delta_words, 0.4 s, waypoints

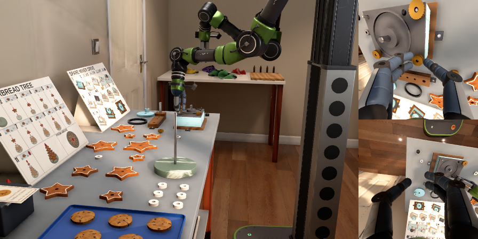R 122 152 1847, -3 100 1, 6 1 -100, 27, tips 0 -23 145, 12 21 146, -12 21 146. L 5 361 1609, 8 95 29, -26 31 -91, 20, tips 0 19 146, 12 -19 147, -12 -18 147. Base. Camera 1302, 0 25 97, 100 -1 0

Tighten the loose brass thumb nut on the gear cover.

R right 0 open 1t500500500i500500500m500500500 L right 6 down 1 away 2 ccw 64 close 1t500499500i500500500m500500500 B500500500
